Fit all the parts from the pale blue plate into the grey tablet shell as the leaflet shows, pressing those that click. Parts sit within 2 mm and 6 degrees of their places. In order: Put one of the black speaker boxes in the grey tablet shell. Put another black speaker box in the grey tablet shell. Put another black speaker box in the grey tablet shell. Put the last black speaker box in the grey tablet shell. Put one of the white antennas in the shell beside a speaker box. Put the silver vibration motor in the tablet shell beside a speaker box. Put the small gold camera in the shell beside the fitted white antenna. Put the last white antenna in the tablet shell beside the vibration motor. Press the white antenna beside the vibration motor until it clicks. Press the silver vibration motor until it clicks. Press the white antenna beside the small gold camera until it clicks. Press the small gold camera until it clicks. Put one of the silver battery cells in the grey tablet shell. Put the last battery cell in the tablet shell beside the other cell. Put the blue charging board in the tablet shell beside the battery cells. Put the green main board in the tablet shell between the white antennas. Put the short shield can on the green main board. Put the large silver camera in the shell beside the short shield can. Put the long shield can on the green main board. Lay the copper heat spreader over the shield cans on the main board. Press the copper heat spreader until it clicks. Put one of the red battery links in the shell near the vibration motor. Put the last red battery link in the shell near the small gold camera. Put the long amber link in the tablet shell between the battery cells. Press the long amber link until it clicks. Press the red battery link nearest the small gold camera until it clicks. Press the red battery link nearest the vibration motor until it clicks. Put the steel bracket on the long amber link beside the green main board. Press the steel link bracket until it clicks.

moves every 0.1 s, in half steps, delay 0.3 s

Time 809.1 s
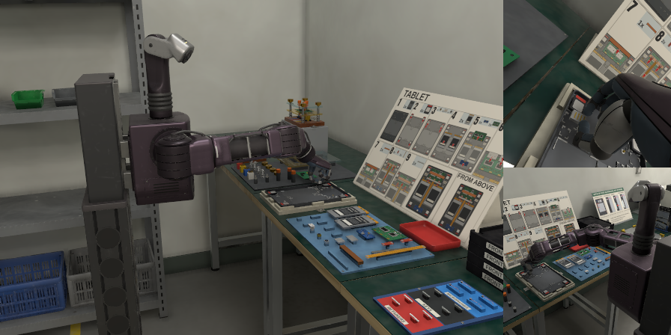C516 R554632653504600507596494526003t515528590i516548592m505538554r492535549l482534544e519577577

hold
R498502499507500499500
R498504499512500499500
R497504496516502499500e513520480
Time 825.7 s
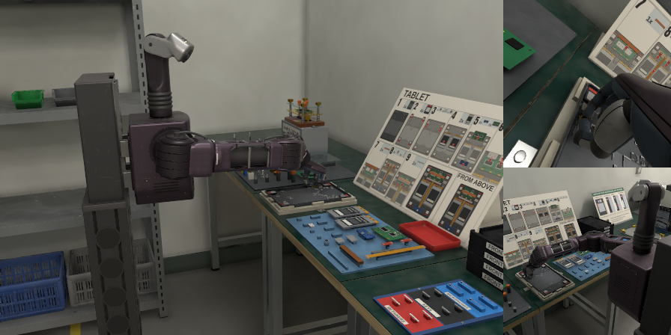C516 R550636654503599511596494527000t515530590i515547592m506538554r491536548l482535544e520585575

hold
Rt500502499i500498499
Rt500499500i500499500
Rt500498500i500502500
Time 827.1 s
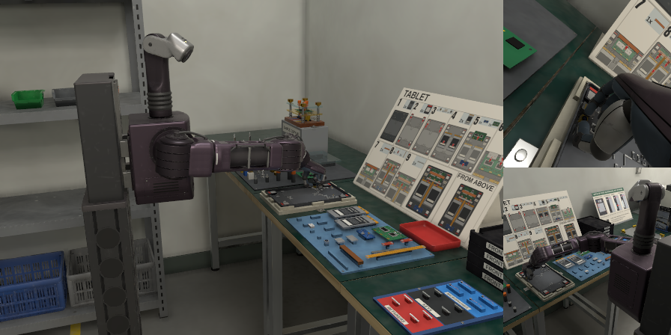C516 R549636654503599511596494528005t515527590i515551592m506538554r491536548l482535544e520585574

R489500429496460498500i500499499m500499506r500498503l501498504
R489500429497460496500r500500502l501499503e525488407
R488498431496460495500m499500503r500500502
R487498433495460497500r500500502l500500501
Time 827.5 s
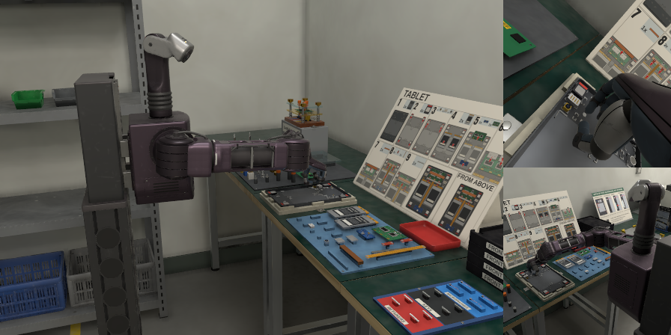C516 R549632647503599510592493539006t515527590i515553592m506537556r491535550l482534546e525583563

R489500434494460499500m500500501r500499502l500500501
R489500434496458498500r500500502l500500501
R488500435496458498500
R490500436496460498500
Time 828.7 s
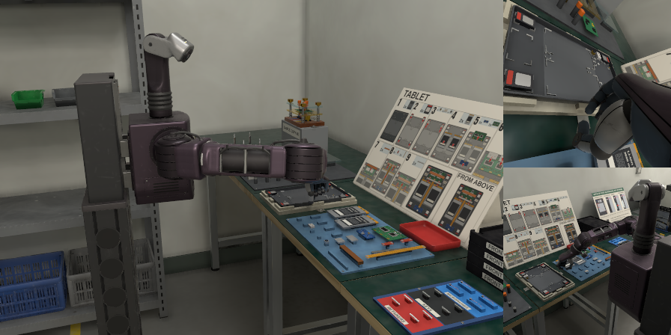C516 R543632606504600505530494595005t515527590i515552592m506536562r492534555l482533550e527574515

R488500431495458497500
R488502431495460497500
R488504435495464497500
R492512449496470498500
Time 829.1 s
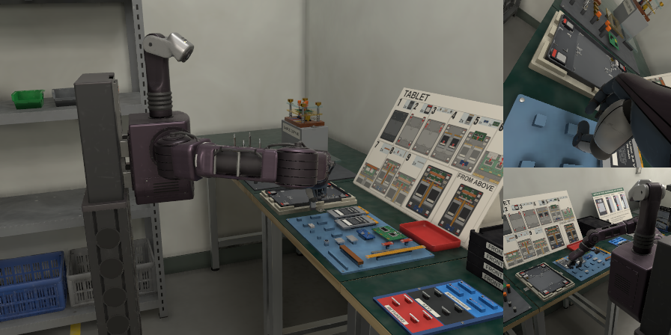C516 R541632591505600504499496600005t515527590i515552592m506536562r492534555l482533550e522574504

R496526469496482500500
R497530487497492501500
R497518496
R497504501e499494497
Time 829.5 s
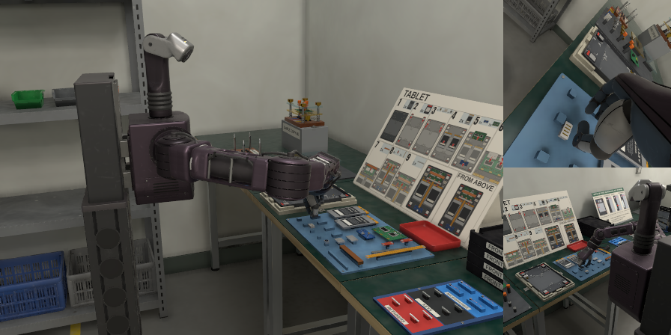C516 R539632579507600503476499597005t515527590i515552591m506536562r492534555l482533550e518577496

hold
hold
hold
R499502502t499494500i499505500
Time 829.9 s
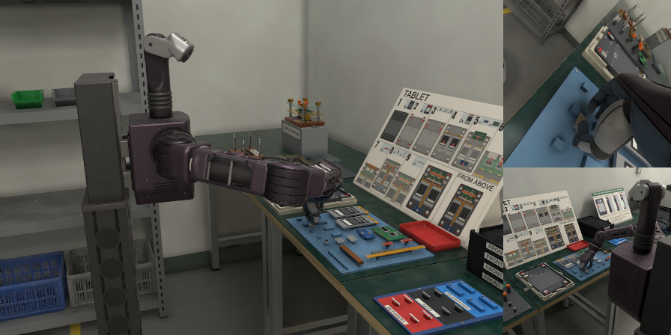C516 R539637576506600502471500596005t515527590i515552592m506536562r492534555l482533550e517579495

R501504503
R501506503
R501508503i500502500
R499508502
R499508502
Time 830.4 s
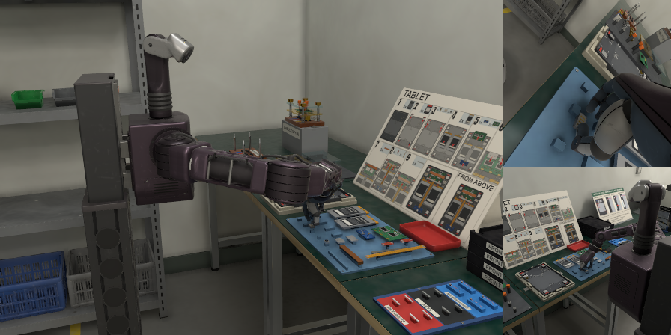C516 R539637576506600502471500596009t514524590i515555592m506536562r492534555l482533550e517579496

hold
hold
R497500501
hold
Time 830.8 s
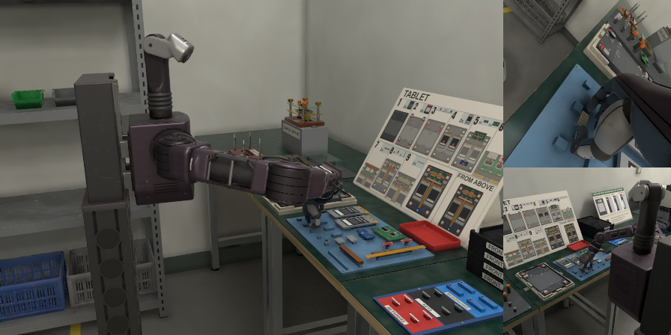C516 R539639576506600502471500596013t514521590i514558592m505536562r492534555l482533550e518579496

hold
Rt501505500i500495500
hold
Ri501495500
Ri501495500
Rt500499499i500498499
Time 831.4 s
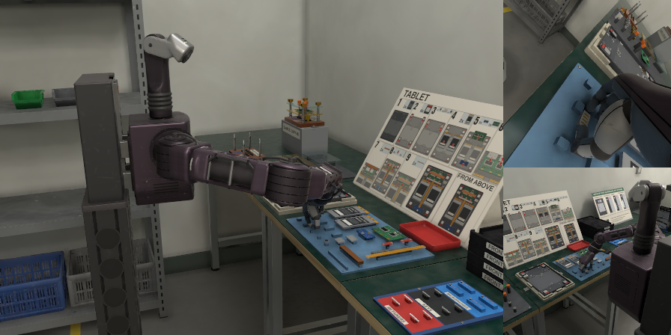C516 R539639576506600502471500596012t514522590i514557592m505536562r492534555l482533550e518580496

Rt500502498i500496497m500500498r500500498l500500498
R499494502m500500497l501500498
R499486502t501505499i501496499r500500498
R500470504m500500497r500500498l501500498
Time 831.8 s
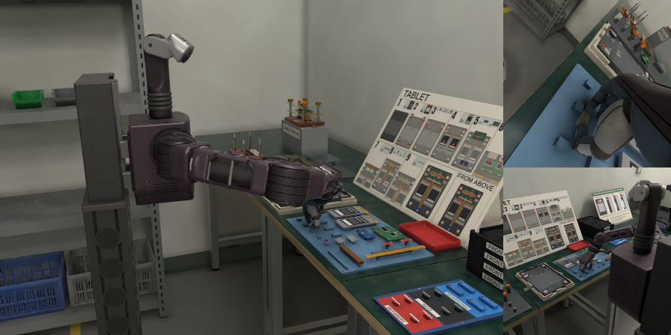C516 R539639576506600502471500596008t514524591i515552592m506536562r492534555l482533550e518580496

R502458510498498499500r500500498
R513458531496498498500t500504498m500500497r500500498l500500498
R529472562495500497500
R541488586494500499500m500500498r500500498l500500498
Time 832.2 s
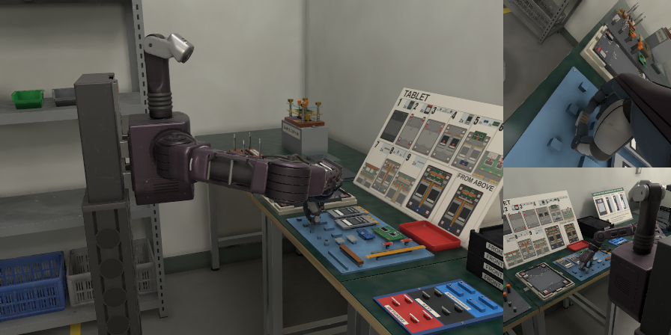C516 R539635577506600502471500596008t515524591i515552592m506536558r492534552l483533547e518578496

R546496598492500498500e543492605
R547500601492500498500e537492616
R546500600493500496500m500501499r500501499l500501499e528496616
R546500600493500496500e518500622
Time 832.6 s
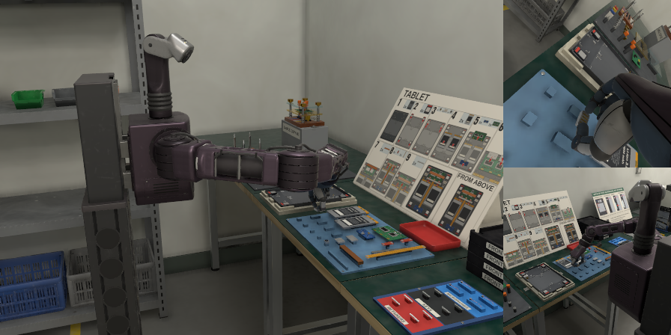C516 R544630587507600499470503595008t515524591i515552592m506536556r492534550l482533546e523576507

R546498600491500495500e509504626
R546500595492500494500e499510630
R542500589494500495500r499501499l500501500e488512629
R532506568496500495500
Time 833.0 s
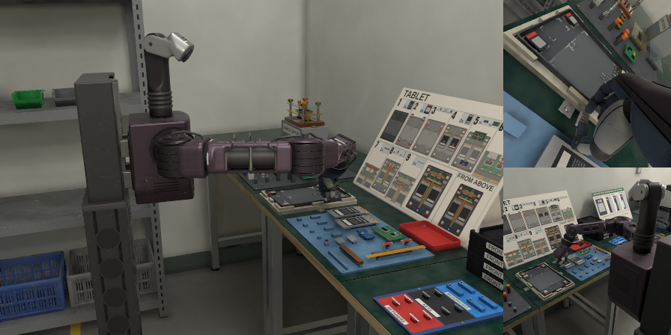C516 R555631609508599493470509595008t515524590i515552592m506537555r492534549l482534544e529575531

R520516544
R509518522
hold
hold
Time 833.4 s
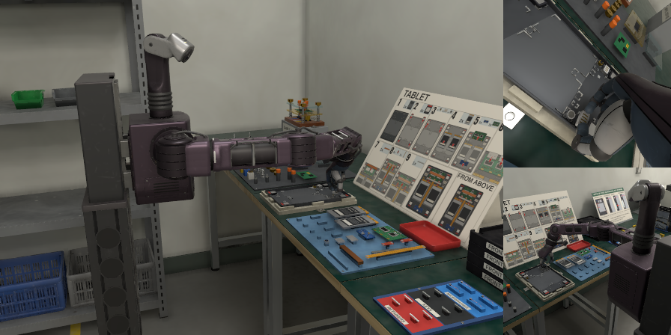C516 R563631625510599488470514594008t515524590i515552592m506537555r491535548l482535544e528577556

hold
R500502500494502504500
R500506500490504506500
R499508502490504506500
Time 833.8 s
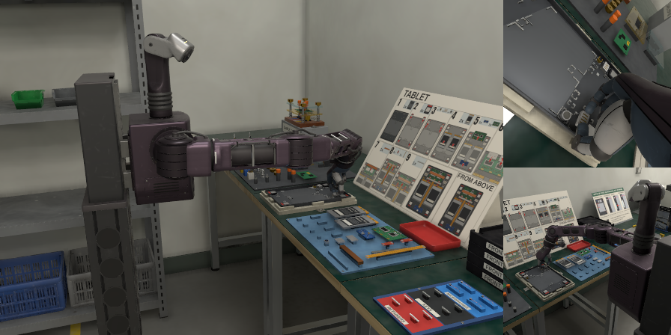C516 R564633627511599488470514594008t515524590i515552592m506537555r491535548l482535544e526579561

R499508502493504505500
R497508501
R497508501
hold
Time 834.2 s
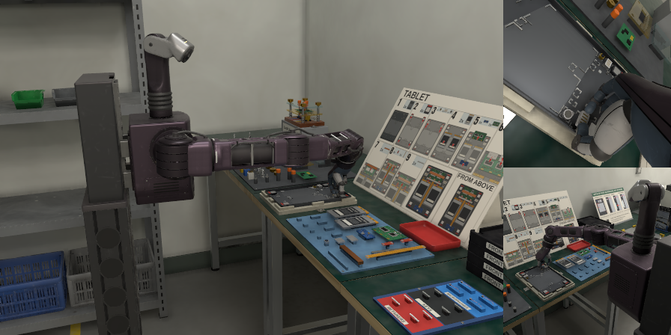C516 R564634626506598483472518594008t515524590i515552592m506537555r491535548l482535544e524580566

hold
hold
hold
Rt500503499i500497498
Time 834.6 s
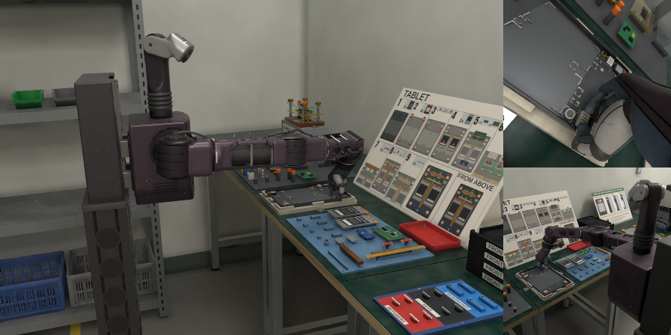C516 R564636626505598482472519594008t515524590i515552592m506537555r491535548l482535544e523581568

Rt500501500i500499500
Rt500499500i500501500
Rt500498500i500502501
R498498499i500502500
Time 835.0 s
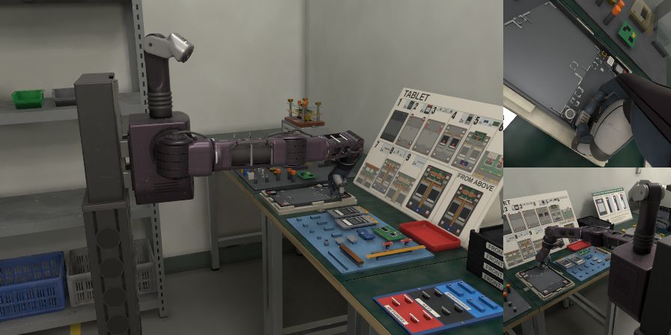C516 R564636626505598482472519594008t515524591i515552592m506537555r491535548l482535544e523581569

R498482499500502500500t500501500
R498468499502506501500t500501500
R498470499505518503500i500501500m500499503r500499502l500500501
R499482497507528504500m500500505r500499504l500500502
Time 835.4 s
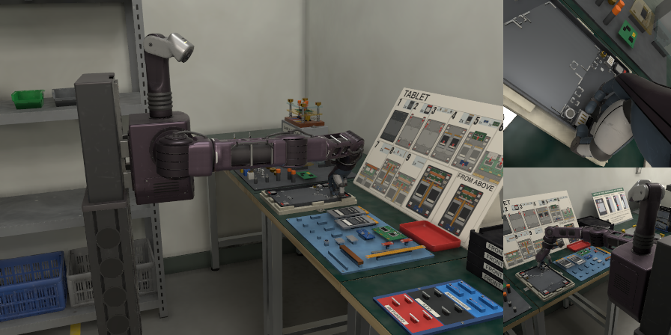C516 R564636626505598482472519594011t514522591i515554592m506537555r491535548l482535544e523581568

R499490497509536505500i499501500m500500505r500499503l500498504
R499492497511538505500m500500504l500499503
R499492497511538505500m500500503r500500502
R499492497511538505500l501500501e510484458
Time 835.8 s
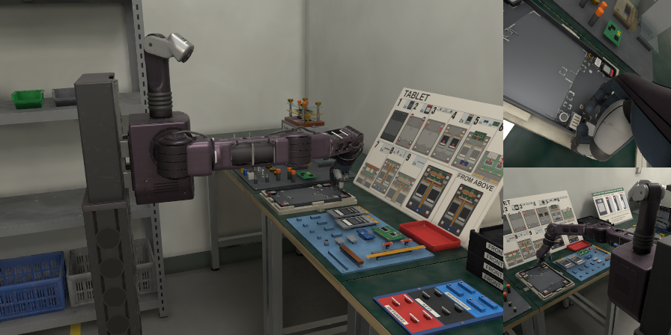C516 R564631626501599485486515598010t514523591i515555592m506537558r491534551l481535546e526578562

R499492497511538505500l501500501
R499492497511538505500r500500502
R499492497509536505500l500500501
R499492497509536505500e501476471
